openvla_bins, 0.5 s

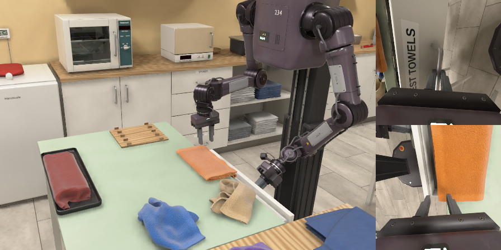R 77 63 1531, 6 91 41, -90 23 -38, 40. L 262 268 1448, -70 70 -9, 55 62 56, 11. Base. Camera 1482, 2 -93 -38

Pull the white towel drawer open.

128 128 128 128 128 128 93 159 123 143 136 134 113 16 128 128 128
